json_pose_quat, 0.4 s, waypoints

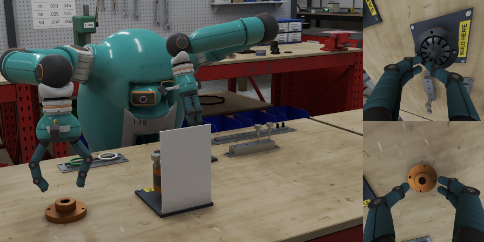R 650 -428 937, 14 -5 -99, -26 -96 1, 58, tips 0 -38 145, 12 37 146, -12 37 146. L 463 -9 956, 32 3 -95, -92 24 -31, 4, tips 0 11 146, 12 -11 147, -12 -10 146. Base. Camera 1627 -632 1320, -86 43 -26, 45 89 -2
{"right": {"position": [0.650, -0.428, 0.937], "rotation": [0.015, 0.989, -0.132, 0.072], "gripper": 0.058, "thumb": [0.000, -0.038, 0.145], "index": [0.012, 0.037, 0.146], "middle": [-0.012, 0.037, 0.146]}, "left": {"position": [0.463, -0.009, 0.956], "rotation": [0.136, -0.608, 0.777, -0.090], "gripper": 0.004, "thumb": [0.000, 0.011, 0.146], "index": [0.012, -0.011, 0.147], "middle": [-0.012, -0.010, 0.146]}, "base": [0.000, 0.000, 0.000]}

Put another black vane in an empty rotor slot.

{"right": {"index": [0.012, 0.036, 0.147]}, "left": {"position": [0.446, 0.052, 0.971], "rotation": [0.151, -0.758, 0.632, -0.056], "gripper": 0.005, "thumb": [0.000, 0.012, 0.145], "middle": [-0.012, -0.011, 0.146]}}
